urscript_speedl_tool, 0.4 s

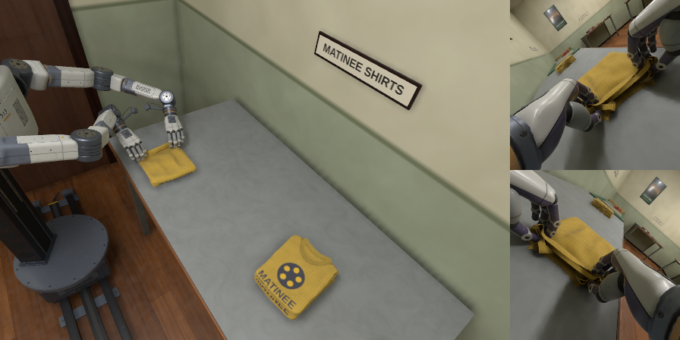R -442 1008 1051, 25 96 -12, 69 -26 -67, 11, tips 16 38 121, 21 62 124, 4 65 124, -12 63 122, -28 65 109. L -319 1007 1136, 5 94 -33, -35 32 88, 9, tips 16 -40 121, 21 -62 124, 4 -66 124, -12 -64 122, -28 -66 110. Base. Camera 1026, 6 71 70, 100 -8 0

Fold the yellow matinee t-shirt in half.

speedl(in_tool([-0.001, 0.008, 0.004, -0.05, -0.01, -0.01]), a=5) # right
rq_move(246) # right
set_thumb([0.000, 0.004, -0.001]) # right
set_index([0.000, -0.005, 0.001]) # right
set_middle([0.000, -0.005, 0.000]) # right
set_ring([0.000, -0.004, 0.000]) # right
set_little([0.000, -0.006, 0.000]) # right
speedl(in_tool([0.000, -0.009, 0.004, 0.11, -0.04, 0.02]), a=5) # left
rq_move(255) # left
set_thumb([0.000, -0.005, -0.002]) # left
set_index([-0.002, 0.006, 0.000]) # left
set_middle([0.000, 0.004, -0.002]) # left
set_ring([0.000, 0.007, 0.000]) # left
set_little([0.000, 0.007, 0.000]) # left
set_base([0.000, 0.000, 0.000])
